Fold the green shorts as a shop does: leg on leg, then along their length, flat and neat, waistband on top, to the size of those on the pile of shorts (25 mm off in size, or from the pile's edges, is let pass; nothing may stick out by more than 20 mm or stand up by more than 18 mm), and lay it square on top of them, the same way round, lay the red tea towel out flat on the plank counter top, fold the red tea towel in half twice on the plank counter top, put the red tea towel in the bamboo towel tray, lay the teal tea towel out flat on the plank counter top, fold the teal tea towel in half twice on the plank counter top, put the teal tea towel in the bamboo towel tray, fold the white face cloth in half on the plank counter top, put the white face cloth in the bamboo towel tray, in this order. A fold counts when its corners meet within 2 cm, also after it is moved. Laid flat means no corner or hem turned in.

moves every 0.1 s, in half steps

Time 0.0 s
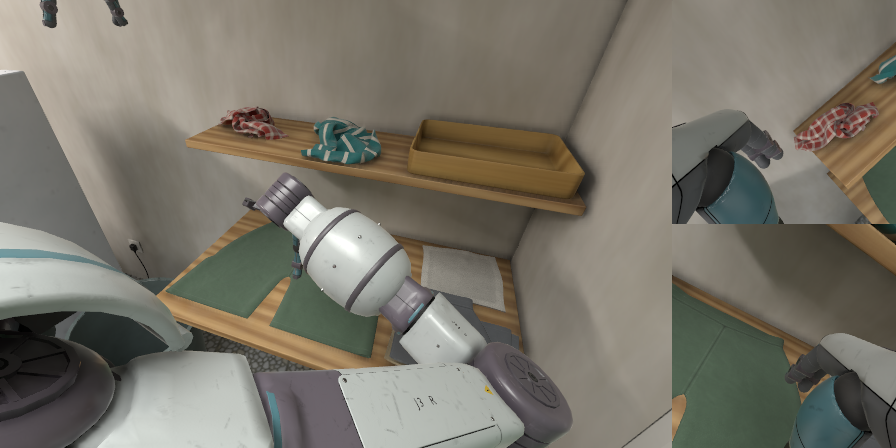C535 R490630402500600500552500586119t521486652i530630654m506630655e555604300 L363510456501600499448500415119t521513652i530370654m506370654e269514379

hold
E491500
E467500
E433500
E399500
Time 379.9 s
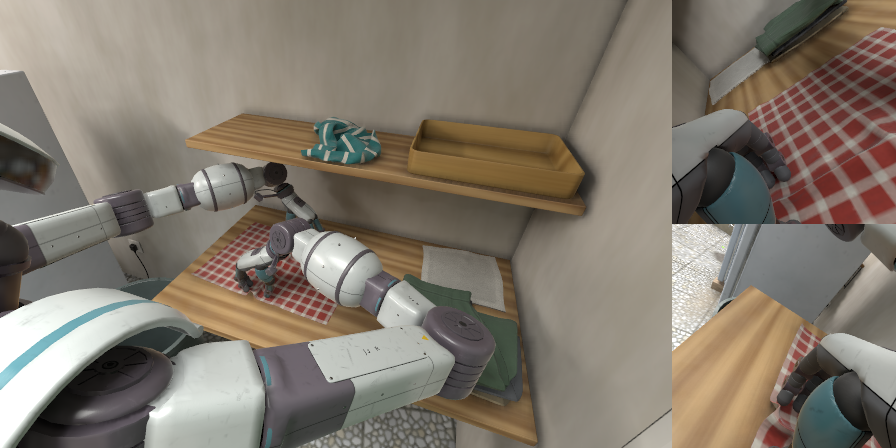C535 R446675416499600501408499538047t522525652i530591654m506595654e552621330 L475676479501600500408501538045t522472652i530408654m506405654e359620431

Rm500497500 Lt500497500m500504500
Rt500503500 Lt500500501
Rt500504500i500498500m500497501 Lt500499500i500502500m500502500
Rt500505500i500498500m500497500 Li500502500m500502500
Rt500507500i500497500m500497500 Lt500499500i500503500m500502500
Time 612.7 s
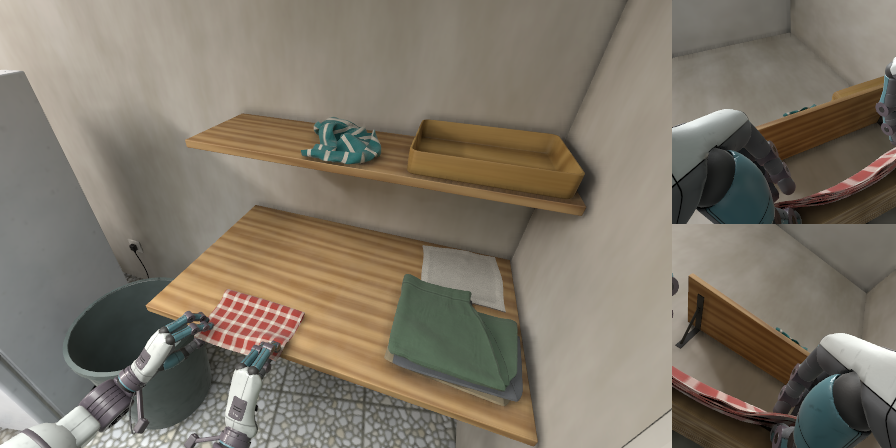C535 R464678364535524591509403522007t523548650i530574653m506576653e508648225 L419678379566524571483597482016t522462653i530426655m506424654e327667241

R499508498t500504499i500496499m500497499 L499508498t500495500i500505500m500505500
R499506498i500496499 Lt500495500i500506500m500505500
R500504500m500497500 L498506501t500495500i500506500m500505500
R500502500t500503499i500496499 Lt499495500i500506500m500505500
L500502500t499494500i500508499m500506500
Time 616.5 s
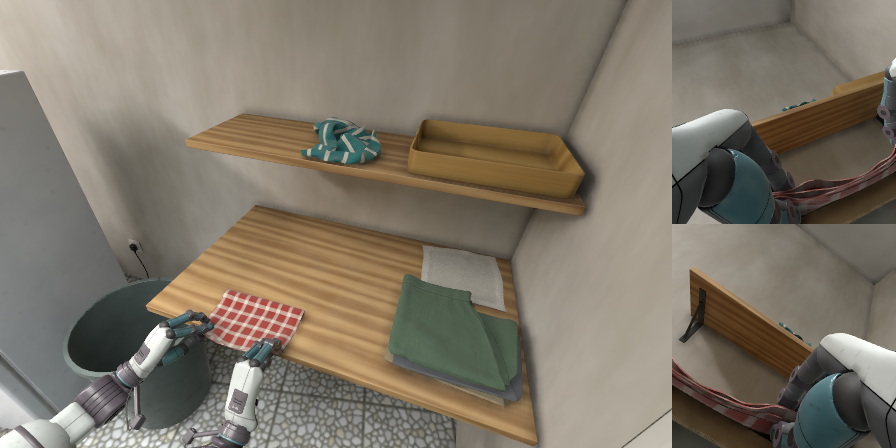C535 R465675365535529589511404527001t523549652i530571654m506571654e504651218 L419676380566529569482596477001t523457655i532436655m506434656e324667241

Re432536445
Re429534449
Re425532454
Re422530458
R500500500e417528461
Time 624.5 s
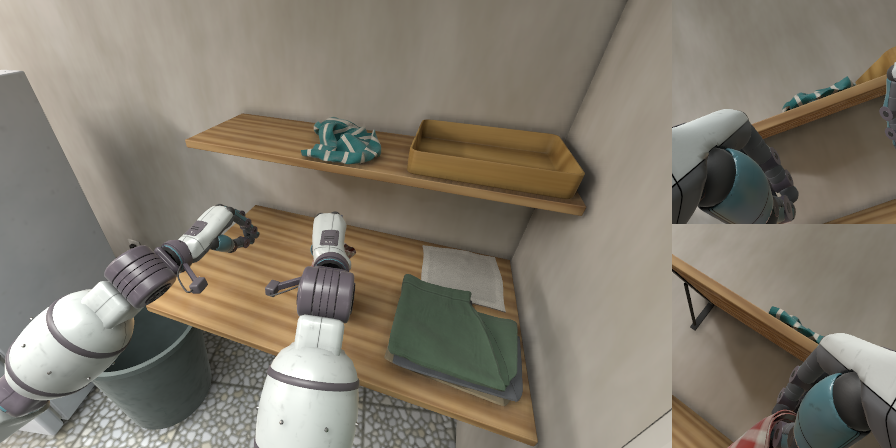C535 R500614396508572569506430572001t523549652i530571654m506571654e480658248 L452615399544567559485571431000t520450653i530436655m506436654e337658301

hold
hold
hold
hold
hold
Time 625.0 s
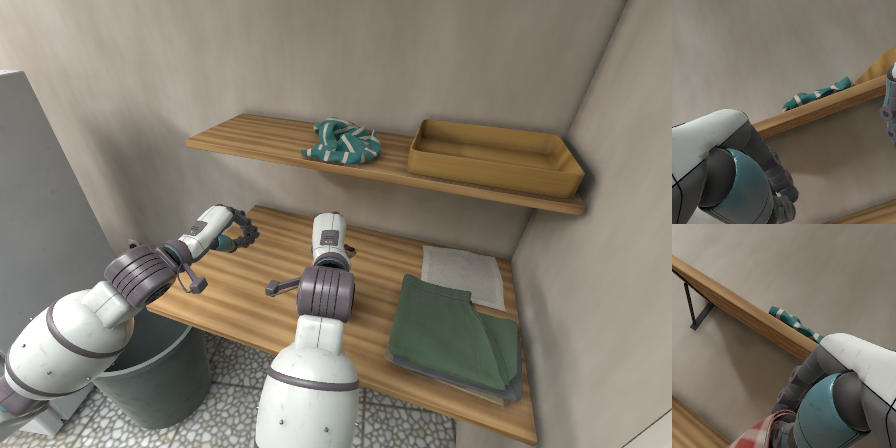C535 R500614396508572569506430572001t523549652i530571654m506571654e480658248 L452615399544567559485571431000t520450653i530436655m506436654e337658301

hold
hold
hold
hold
hold
hold
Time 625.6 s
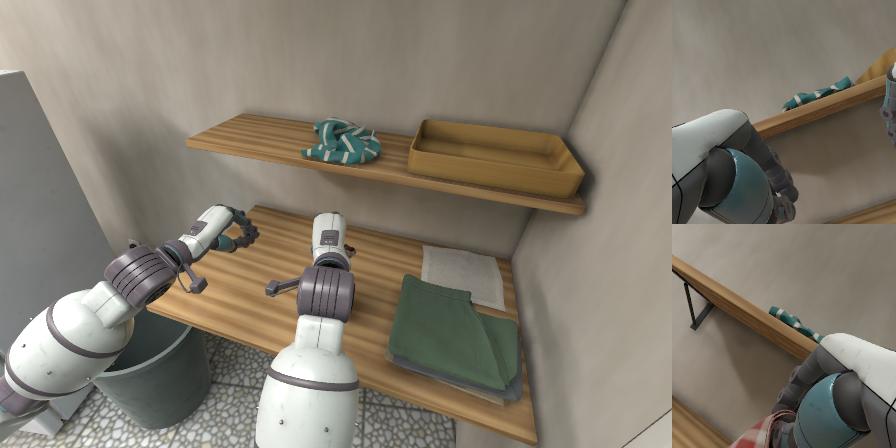C535 R500614396508572569506430572001t523549652i530571654m506571654e480658248 L452615399544567559485571431000t520450653i530436655m506436654e337658301

hold
hold
Lt501497499
hold
R500498500
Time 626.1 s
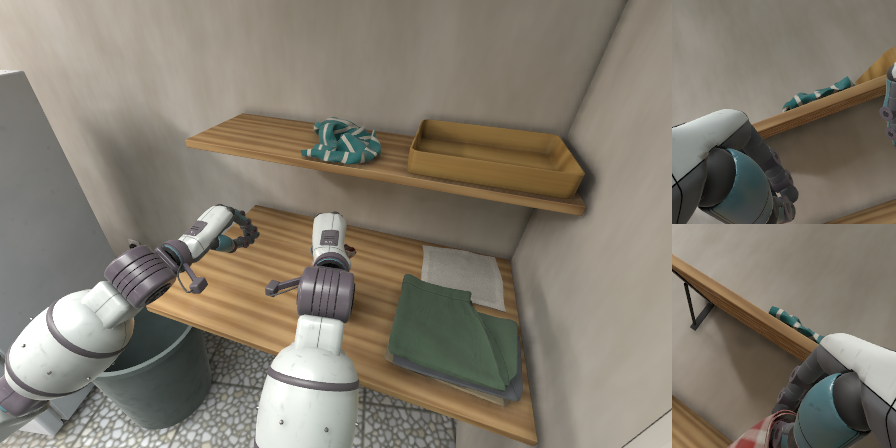C535 R500614396508572569506430572001t523549652i530571654m506571654e480658248 L452615399544567559485571431000t519450653i530436655m506436654e337658301

R500494500 L497504497499498496500t502497499e496502495
R498490501498502501500 L491508493497494491500e489504487
R497484503496504499500e500494517 L487514486497492484500t502499499i501499500m500499500e482508479
R495478504494506500500e506490523 L483518483495490480500t501501500i501498500m500498500e479510471
R494474506492508503500e505490528 L482524479494488477500t501506500i500493500m500494500e480514462
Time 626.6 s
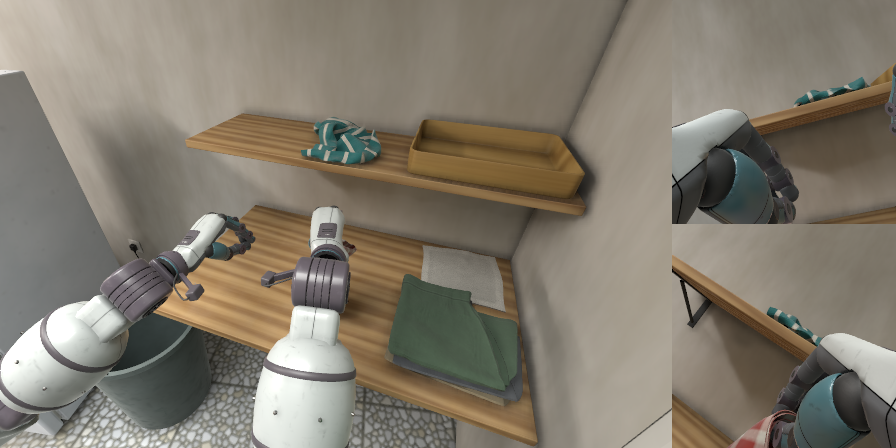C535 R500612397510574567508432573001t523549652i530571654m506571654e480657251 L450618397548565560495570428000t520450653i531435655m506435654e334659297

R494470506492508503500e511486530 L481524477495484472500t501503500i500496500m500497500e487516456
R494470506492508503500e507486533 L483526476494484470500t501505500i500494500m500495500e490516455
R494468506492508501500e501486538 L487526475494484470500i500497500e493514456
R492470507492508501500e501486538 L488524477494484470500t500505500i500495500m500494500e497512461
R492470507492510501500e510482535 L489522481492484471500t500502500i499498500m500497500e499510466
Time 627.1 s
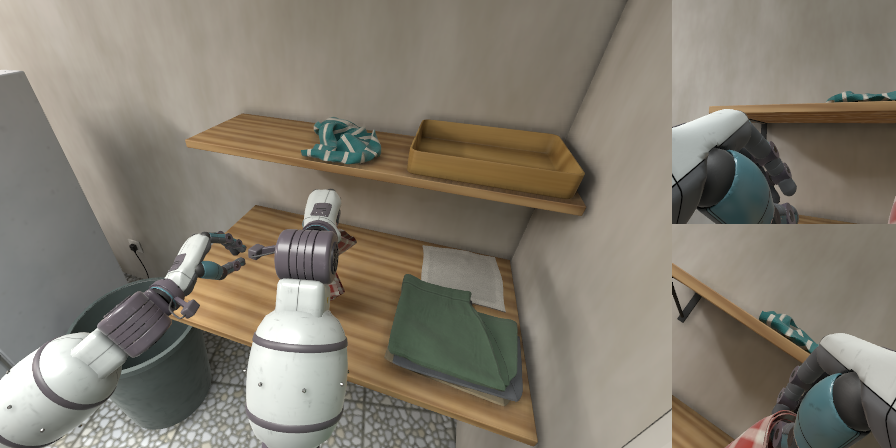C535 R498604398513578561515437577001t523549652i530571654m506571654e482653260 L446623391555555563523563426008t521457653i531427654m506428654e331663286

R494472506492510503500e518480532 L492522482492486471500t501504500i499496500m500495500e501508472
R494468506492508503500e518478534 L494518483495486472500t501502500i500498500m500498500e503506478
R494472506492508501500e508480535 L495522485495484472500t500505500i500495500m500495500e502504482
R492472507492508501500e501480538 L496518489494484470500t500502500i500498500m500498500e506502492
R493470509492508503500e505478539 L500516489492484471500t500505500i500495500m500495500e509502497
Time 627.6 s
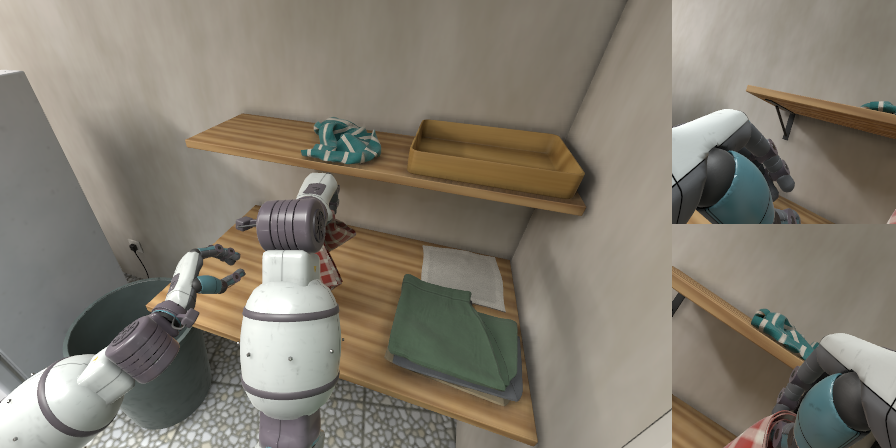C535 R497597399516582554522443579001t522549652i530570654m506571654e484648269 L445628387559544568548549427019t521462653i530422654m506422654e331664281

R492474507492508503500e514476535 L502516489492484471500t500502500i500498500m500498500e513502500
R494472506492508501500e520472533 L509514488492486471500t500505500i500495500m500495500e516500503
R494472506492510501500e520470533 L511516488492486471500t500502500i500498500m500498500e518500504
R493472509492508503500e513472536 L514514487492484471500t500505500i500495500m500495500e522500507
R493474509492508503500e502476537 L514514487492484471500t500502500i500498500m500498500e526500508
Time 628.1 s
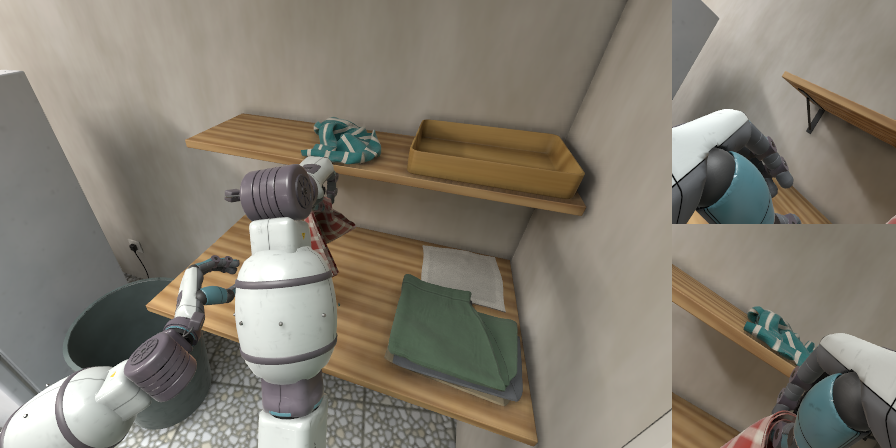C535 R495589401519586547530450581001t522549652i530570654m506571654e488641278 L447632384559532574570526433031t521467653i530416654m506416654e335665281

R492474507492508501500e504472537 L519512487495484472500t500505500i500496500m500495500e538504493
R492474507492508501500e512470534 L521512486493486473500t500502500i500498500m500498500e551506476
R494474506494508502500e509472533 L521510486493486473500t500505500i500495500m500496500e555508468
R493478505494508502500e502476529 L519508489494488477500t501502500i500498500m500499500
R493482505e505478521 L516508492496490482500t501505500i500496500m500496500
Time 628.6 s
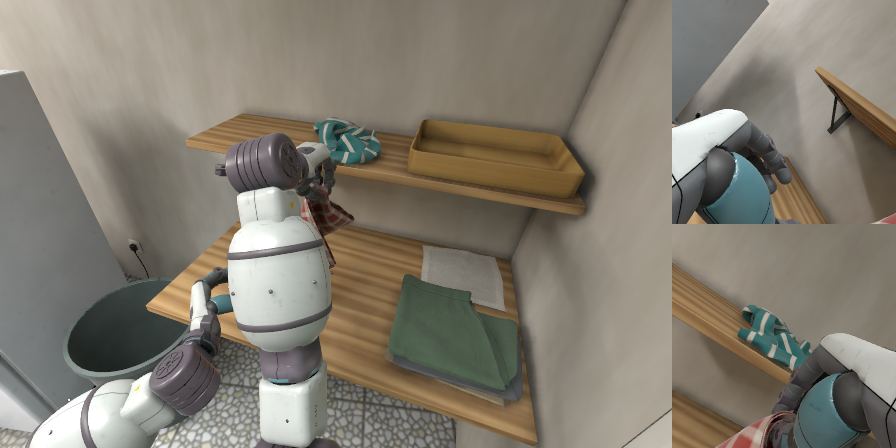C535 R493584403521589540536455582001t522549652i530570654m506571654e489634287 L452634381556522580581505441040t521472653i530411654m506412654e346666277

R495486504496504501500e515480514 L511504496497492486500t500505501i500496500m500495500
R499496503e515488505 L506504498497496492500
L504500499
hold
hold
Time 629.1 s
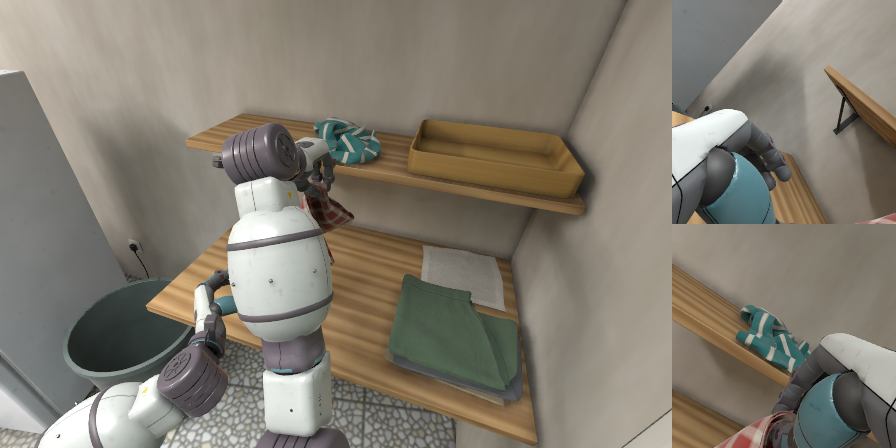C535 R493582403521590539538456582001t522549652i530570654m506571654e492631288 L453634380555521581583500444049t521477653i530407654m506407654e351666274

hold
hold
hold
hold
hold
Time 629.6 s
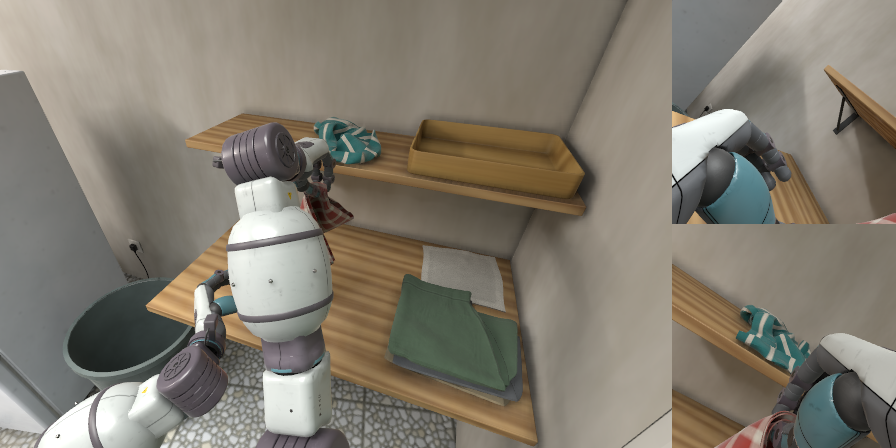C535 R493582403521590539538456582001t522549652i530570654m506571654e492631288 L453634380555521581583500444049t521477653i530407654m506407654e351666274

hold
hold
hold
hold
hold
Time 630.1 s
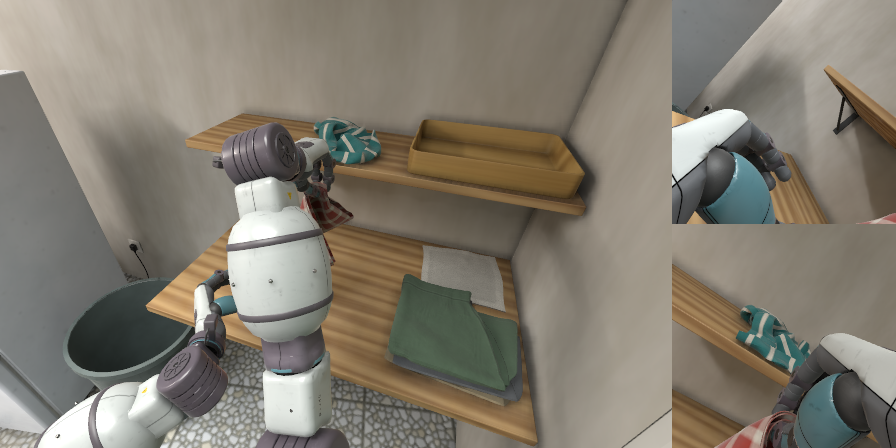C535 R493582403521590539538456582001t522549652i530570654m506571654e492631288 L453634380555521581583500444049t521477653i530407654m506407654e351666274

hold
hold
hold
hold
hold
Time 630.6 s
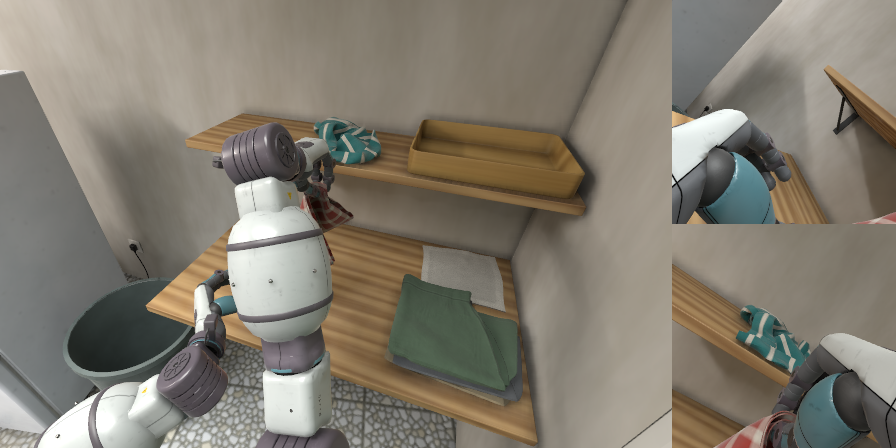C535 R493582403521590539538456582001t522549652i530570654m506571654e492631288 L453634380555521581583500444049t521477653i530407654m506407654e351666274

hold
hold
hold
R500500500501496496500 L498500501501502504500
R500502500500492494500 L496500499505504507500
R500504500501488491500 L493500498506506511500
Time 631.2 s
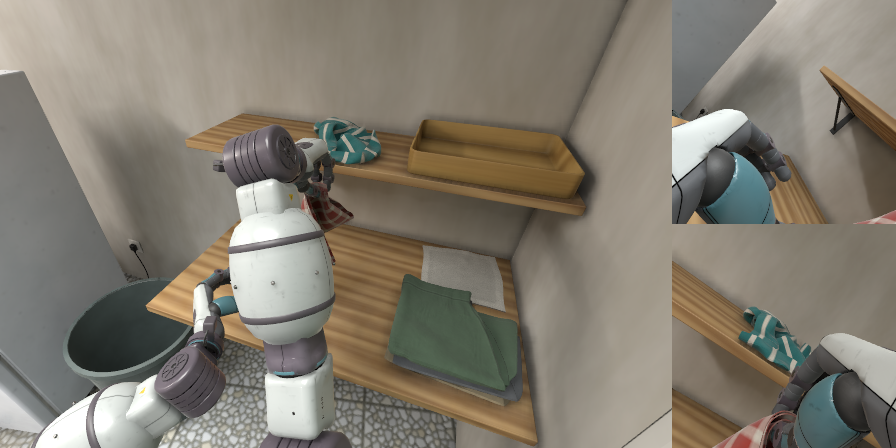C535 R493583403522589539533455583001t522549652i530570654m506571654e493631288 L452634380556521580581504442049t521477653i530407654m506407654e349666275

R499504503502484489500 L490500497507506514500
R499506503501478485500 L487500498508508518500
R499508503500476483500 L485500499511510519500
R501510502502476482500 L483500500512510521500
R499510503503476484500 L483500500512512521500e445492525
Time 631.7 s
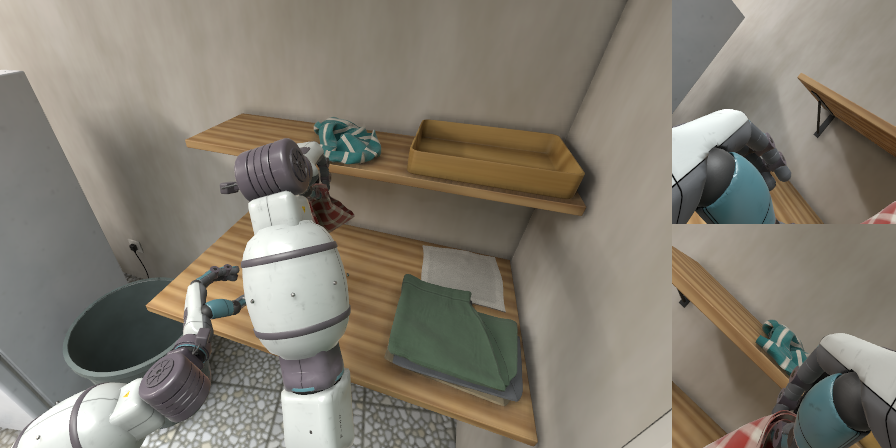C535 R493584404527585545510451586001t523549652i530570654m506571654e500632282 L449634380558524578574523437049t521477653i530407654m506407654e339666278

R499508503501476485500 L483498500512512521500e442490527
R499508503500476483500 L483500500512510521500e443490526
R501510502502476482500 L482500498512510521500
R501512502503476484500 L480502498511512519500
R501510502501474485500 L481500500511512519500
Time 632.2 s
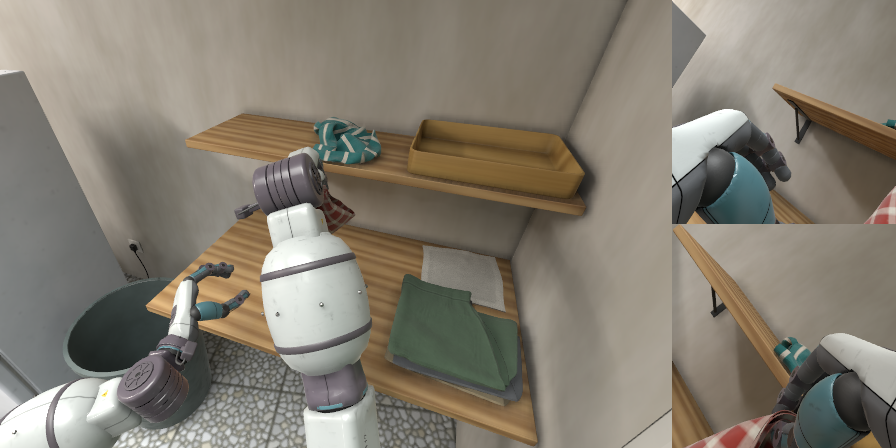C535 R492586405530580552484450585001t523549652i530570654m506571654e508630275 L444635379561527574562542434049t521477653i530407654m506407654e324663285

R501510502500474483500 L479500501512510521500
R501510504502476482500 L479500501512510521500
R501510504503476484500 L479500501512512521500
R501512504501476485500 L479502501512512521500e442476527
R501512502500476483500 L479502501511510519500e442474529
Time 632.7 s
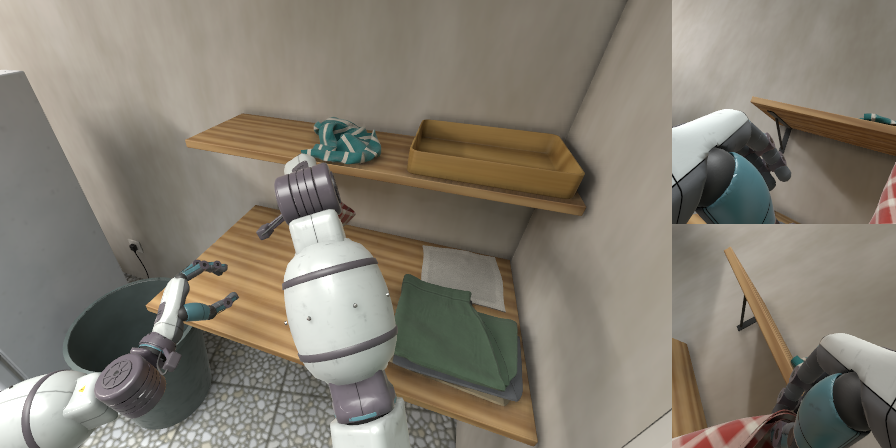C535 R493589406530575560458454578001t523549652i530570654m506571654e517626268 L439635379562532572545560434049t521477653i530407654m506407654e310658290

R501512502500476483500 L477500502511510519500
R501510502500474483500 L478500503512512521500
R501512504501474485500 L477502502512512521500
R501512504503476484500 L475502502512510521500
R501514502502476482500 L475502502510510522500
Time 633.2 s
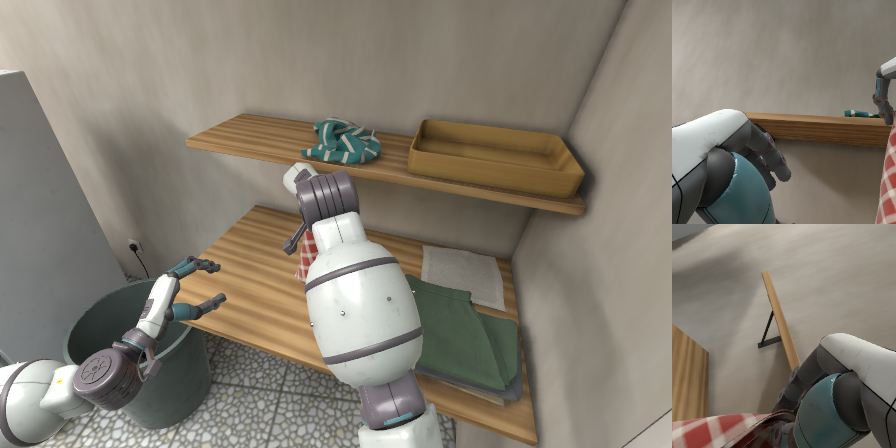C535 R492592408528569567436462566001t523549652i530570654m506571654e526620263 L433636380562536569527574438049t521477653i530407654m506407654e296651296

R501512502500476483500 L473502503510512522500
R503514503500476483500 L473504503511512519500e445458524
R501514504500476483500 L472504505511510519500
R501516504500474483500 L470502506512510521500
R503514503501474485500 L470504504510512522500
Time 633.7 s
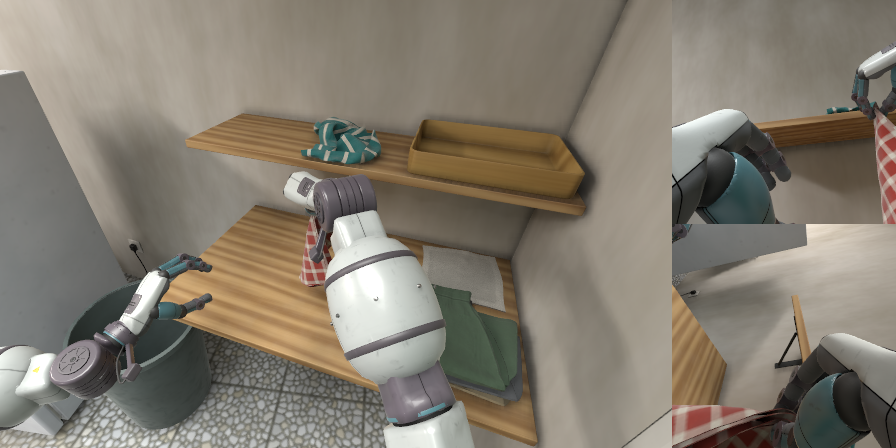C535 R493595409523564573417473550001t523549652i530570654m506571654e533613261 L425637381561541567506583444049t521477653i530407654m506407654e283641301

R503514501501476485500 L470504504511512519500
R501516502500476483500 L470504504511510519500
R501516504500476483500 L468506505512510521500
R501516504500476483500 L467506507510512522500e452448519
R501516504500476483500 L467506507510512522500e452446519
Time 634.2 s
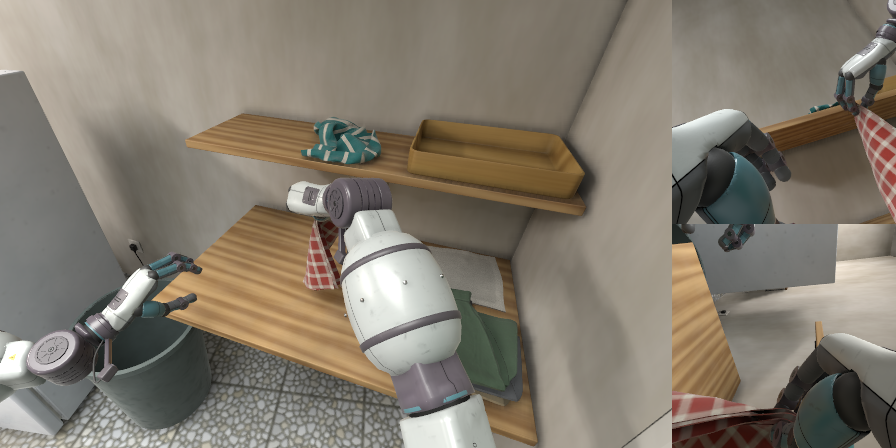C535 R493599409517560578406487531001t523549652i530570654m506571654e536608261 L417639382559546566485587453049t521477653i530407654m506407654e270629305

R501516504502476482500 L467506507512510521500e457448515
R501514504501478485500 L468504507511510519500
R501514502500480487500 L472504505508508516500
R501508502500486489500 L479504505507506513500
R501506502499490492500 L484504503505506509500
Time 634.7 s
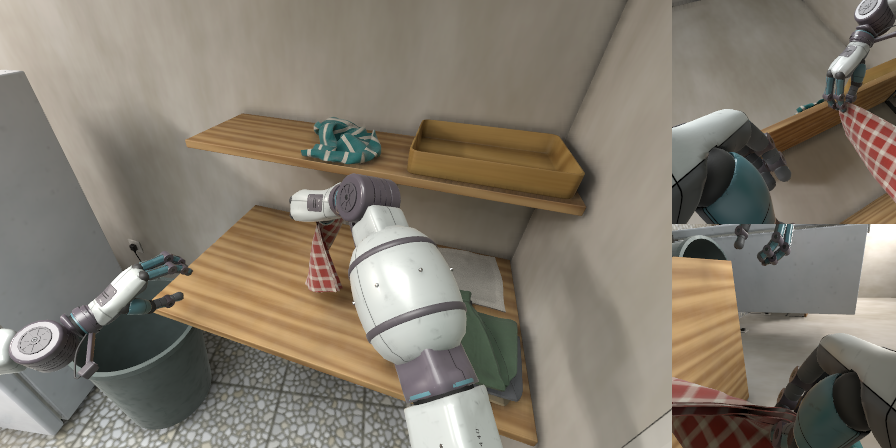C535 R493602410511557581401499514001t523549652i530570654m506571654e537605263 L410640384557549566469587462049t521477653i530407654m506407654e261618307

R501504502
R500502500499498498500
L500500500
hold
hold
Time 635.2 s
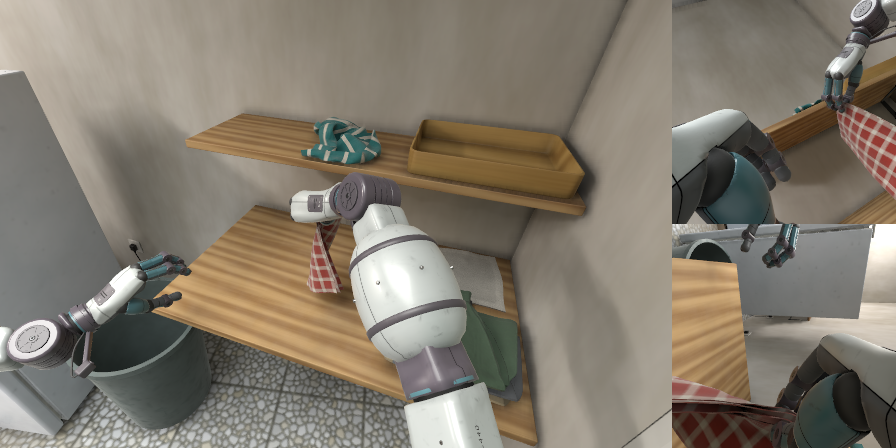C535 R493603411510557581401500512001t523549652i530570654m506571654e537605263 L409640384557550565467587463049t521477653i530407654m506407654e259617307

hold
hold
hold
hold
hold
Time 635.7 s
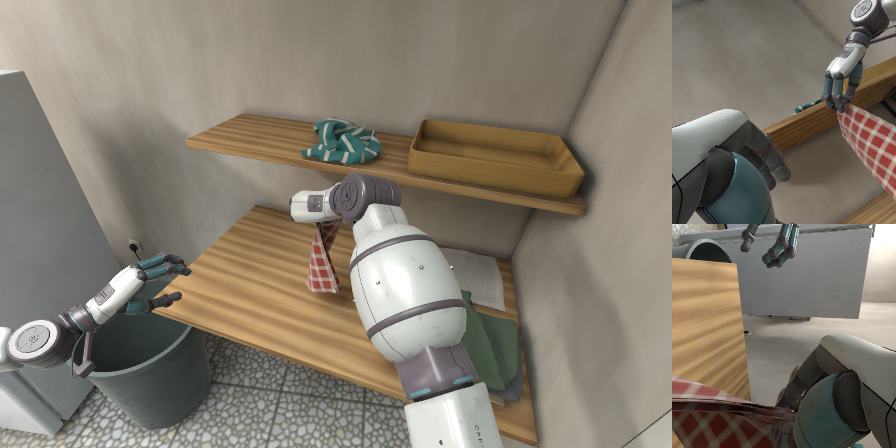C535 R493603411510558581401500512001t523549652i530570654m506571654e537605263 L409640384557550565467587463049t521477653i530407654m506407654e260617307

hold
hold
hold
hold
hold
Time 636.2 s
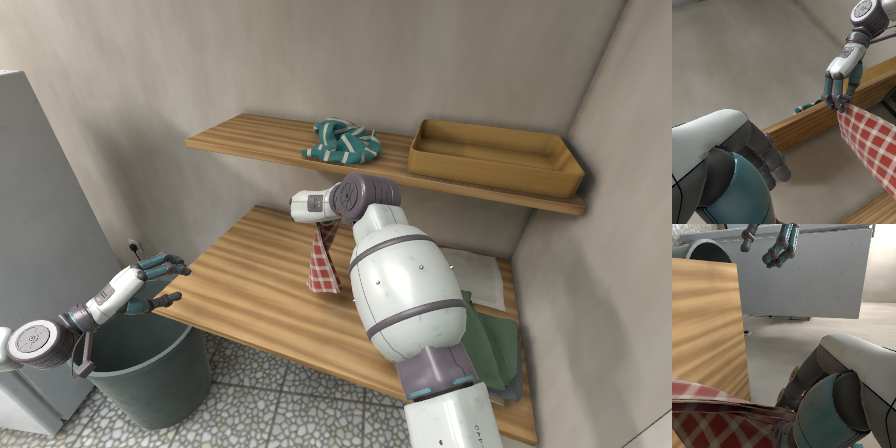C535 R493603411510558581401500512001t523549652i530570654m506571654e537605263 L409640384557550565467587463049t521477653i530407654m506407654e260617307

hold
hold
hold
hold
hold
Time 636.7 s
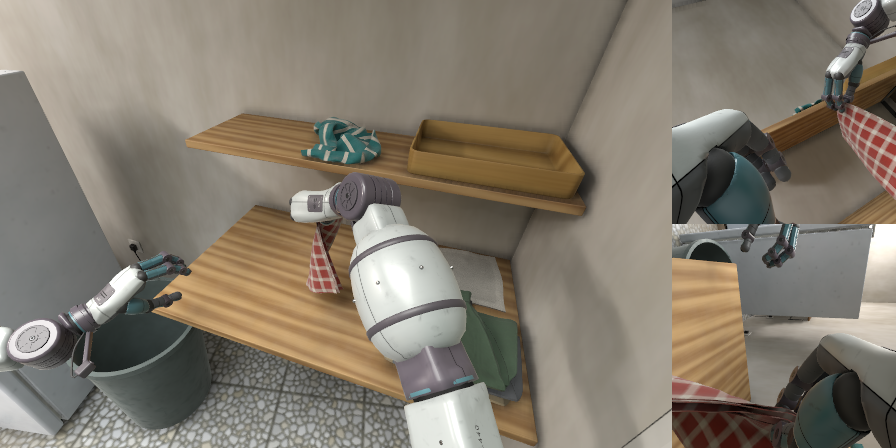C535 R493603411510558581401500512001t523549652i530570654m506571654e537605263 L409640384557550565467587463049t521477653i530407654m506407654e260617307

hold
hold
hold
hold
hold
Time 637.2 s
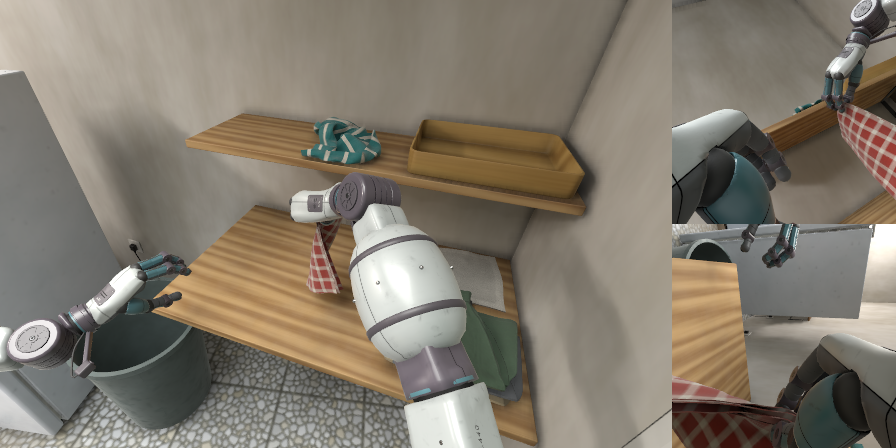C535 R493603411510558581401500512001t523549652i530570654m506571654e537605263 L409640384557550565467587463049t521477653i530407654m506407654e260617307

hold
hold
hold
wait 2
R503500501
R510504503
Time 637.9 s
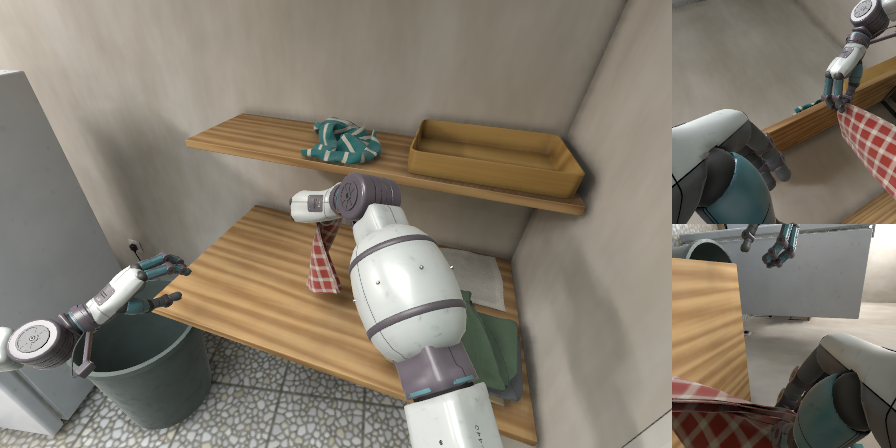C535 R493603411510558581401500512001t523549652i530570654m506571654e537605263 L409640384557550565467587463049t521477653i530407654m506407654e260617307

R520508508500498500500
R529514511498496501500
R536518513496496501500
R536524513496496499500
R530526513496496499500
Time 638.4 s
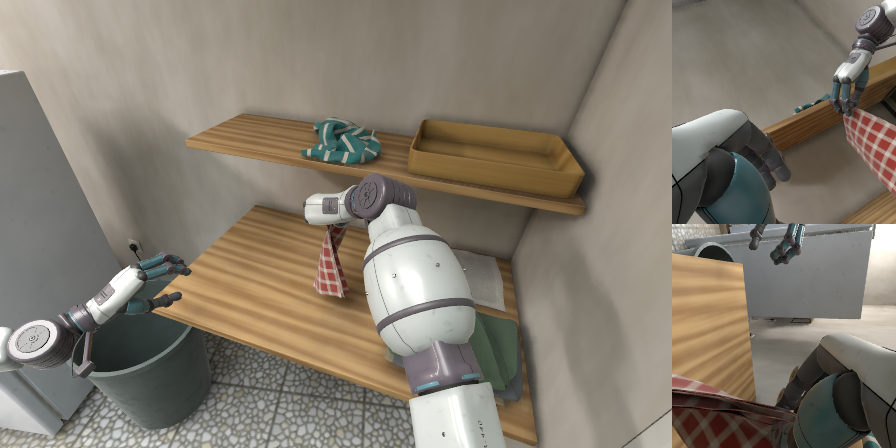C535 R499606413508559580401500510001t523549652i530570654m506571654e536605265 L409640384557550565467587463049t521477653i530407654m506407654e260617307

R522528509496494499500
R515526507
R505528502498494501500
R494528500498494501500
R480528497497492499500
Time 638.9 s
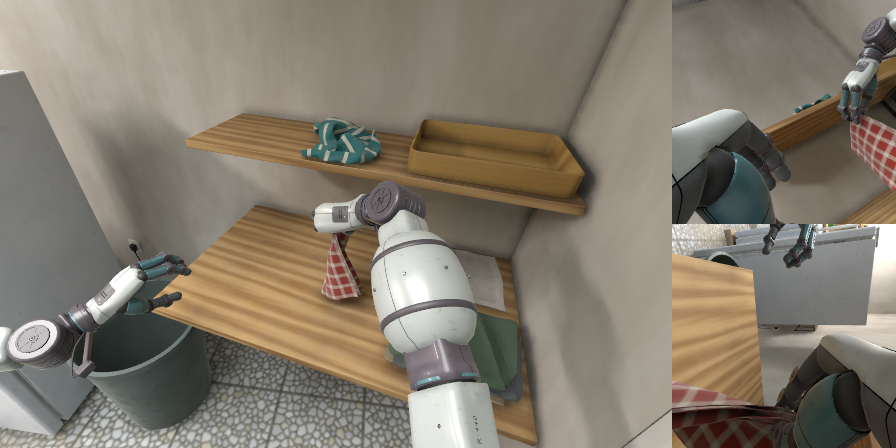C535 R503614415503561579400500504001t523549652i530570654m506571654e534606267 L409640384557550565467587463049t521477653i530407654m506407654e260617307

R468528494499492498500
R464528494499494498500
R466528495499496498500
R468526494501496497500
R470528493501496496500
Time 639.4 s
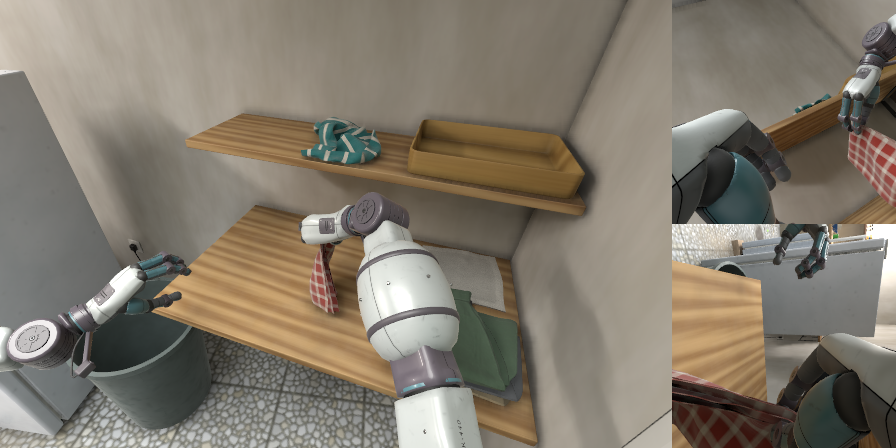C535 R494621413500561579400502499001t523549652i530570654m506571654e532610266 L409640384557550565467587463049t521477653i530407654m506407654e260617307

R470528493501496496500
R468526494499496498500
R468528494499494498500
R468526494501496496500e496506499
R468528494501496496500e497506499
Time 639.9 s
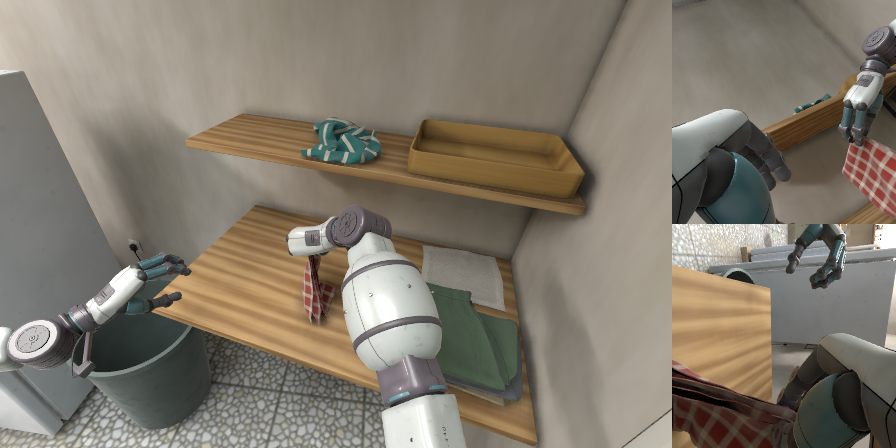C535 R486629412499561579400505495001t523549652i530570654m506571654e530613266 L409640384557550565467587463049t521477653i530407654m506407654e260617307

R470528493499496496500
R470530493499496496500
R469526496501496496500
R468530494501496496500
R470528493501498496500
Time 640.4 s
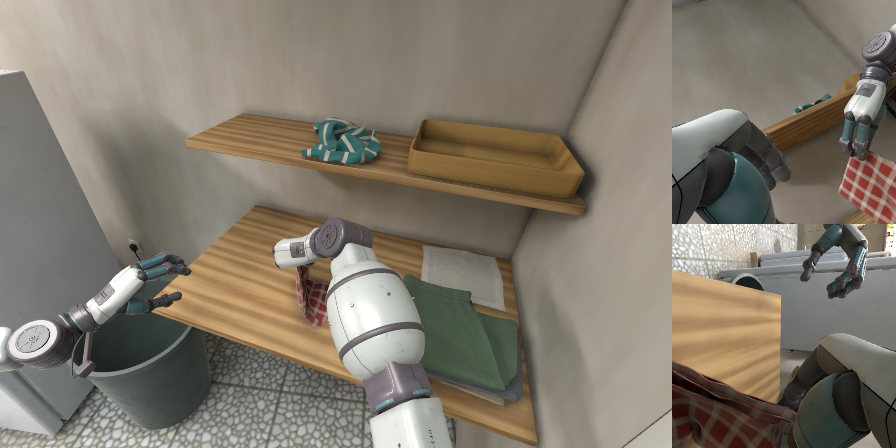C535 R478636410499561579401509492001t523549652i530570654m506571654e528616266 L409640384557550565467587463049t521477653i530407654m506407654e260617307

R470528493501498496500
R470528493501498496500
R471530495501496496500
R471530495501496496500
R471530495500498494500
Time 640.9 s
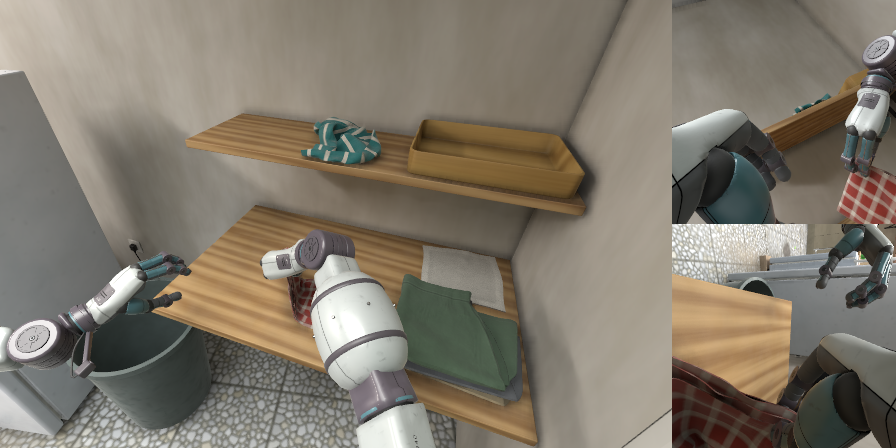C535 R471644409500561579401513490001t523549652i530570654m506571654e526619266 L409640384557550565467587463049t521477653i530407654m506407654e260617307

R470528493500498494500
R470528493500498494500
R470530493501498496500
R468530494502498495500
R468530494502496493500
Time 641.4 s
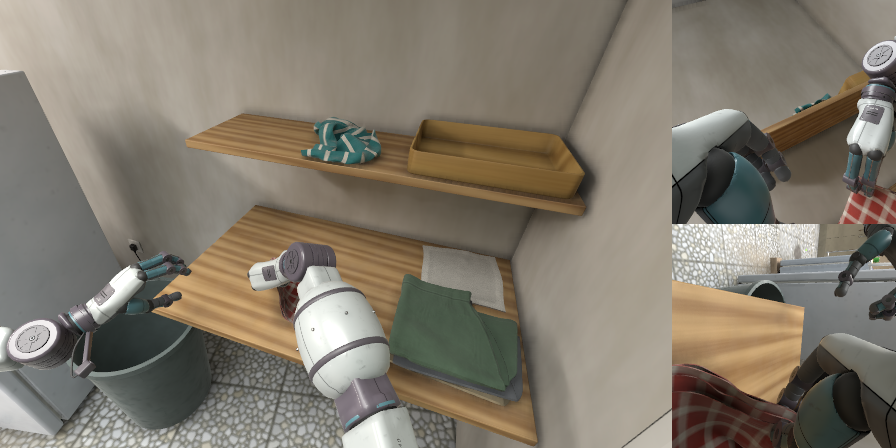C535 R463652408502560580402518488001t523549652i530570654m506571654e523622266 L409640384557550565467587463049t521477653i530407654m506407654e260617307

R468528494500496494500
R471526495500498494500
R470528493500498494500
R470528493502498493500
R471526495502498493500
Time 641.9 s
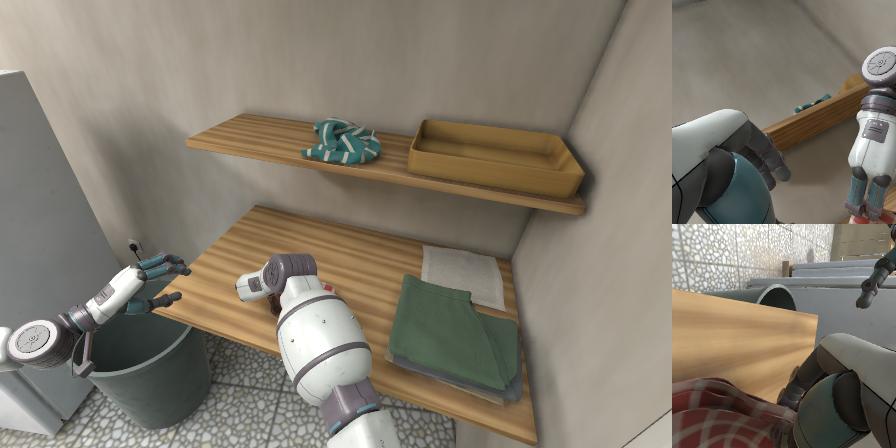C535 R455659406503560580404524486001t523549652i530570654m506571654e520625267 L409640384557550565467587463049t521477653i530407654m506407654e260617307

R475524496
R482518496501498496500
R489514498
R493506498
hold
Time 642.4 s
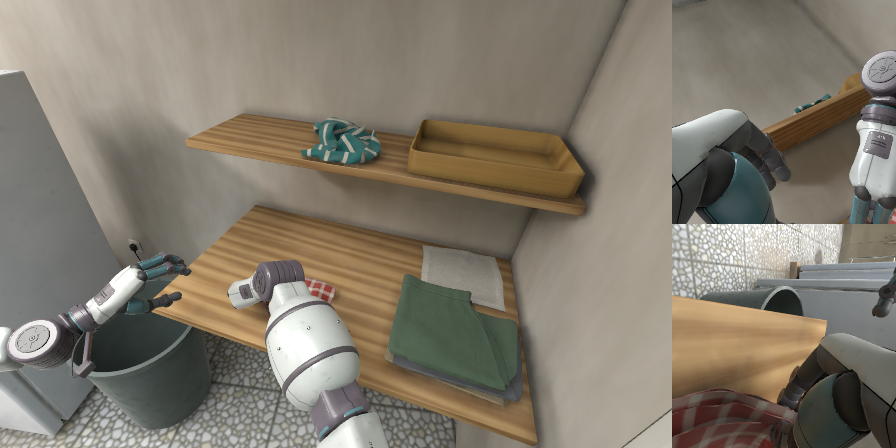C535 R451663406505559581405528485001t523549652i530570654m506571654e517627267 L409640384557550565467587463049t521477653i530407654m506407654e260617307

hold
hold
R496504499
R493508498499500498500
R487514498501500496500
R482516498501500496500
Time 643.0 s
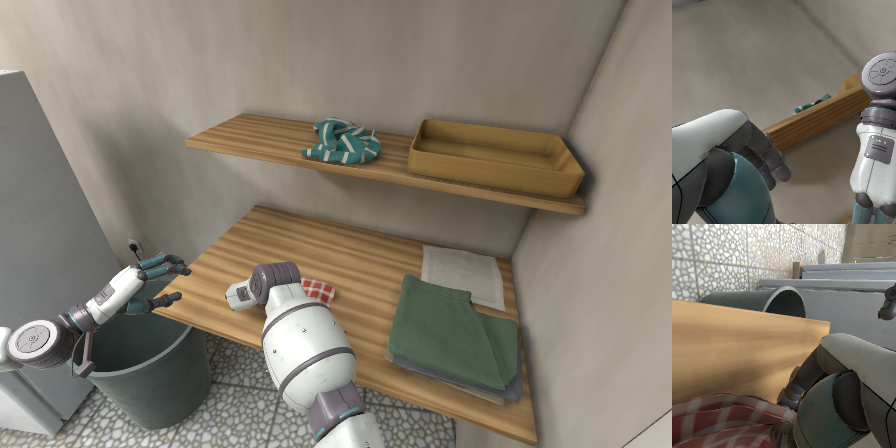C535 R449665405506559581406529485001t523549652i530570654m506571654e517628267 L409640384557550565467587463049t521477653i530407654m506407654e260617307

R477518495501500496500
R477518495502500493500
R475520496502500493500
R473520495501500496500
R471518495
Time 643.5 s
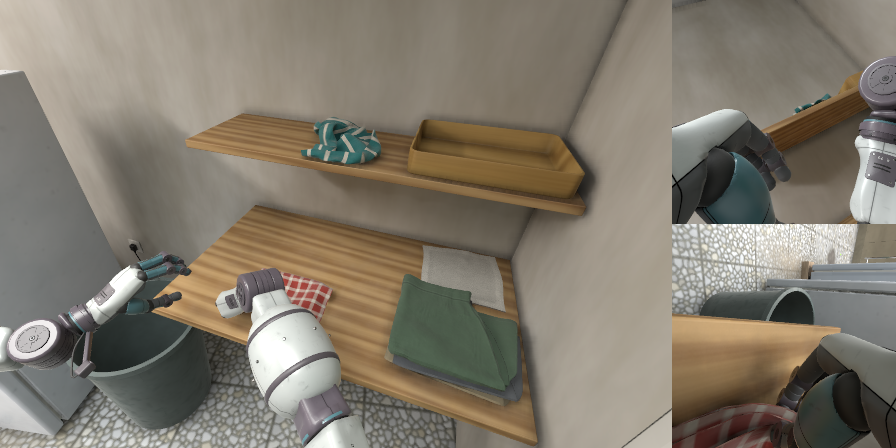C535 R443670404508558581407534485001t523549652i530570654m506571654e513631268 L409640384557550565467587463049t521477653i530407654m506407654e260617307

R471516495
R479512495t500509497i500493498
R489506498499500503500
R496500499500500506500t499505498i500495498m500498499
R496498499500500506500t499498500i500500499m500501500
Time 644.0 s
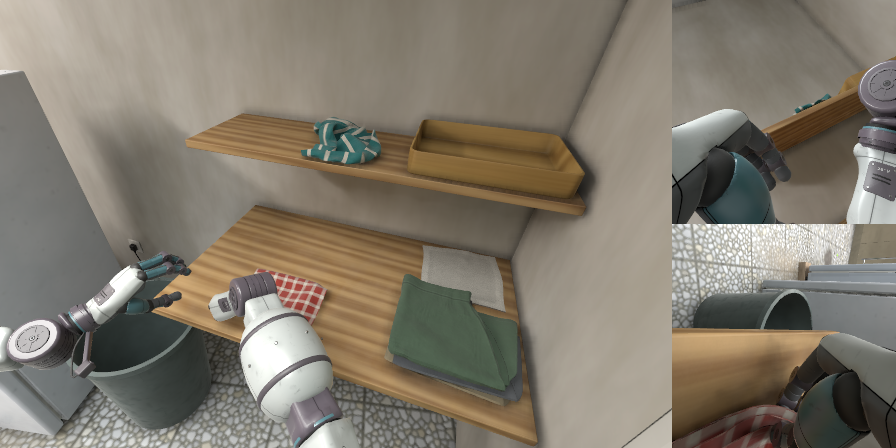C535 R438672403507558581406531485002t523549652i530570654m506571654e511632268 L409640384557550565467587463049t521477653i530407654m506407654e260617307

R497500499498500507500t498491501i500506500m500506500
R498498501498500507500t498493502i500504501m500503501
R500500500498500507500t499492501i500506501m500505500
R500500500498500507500t500496500m500502500
R497498499500500506500t500495500i500505500m500505500
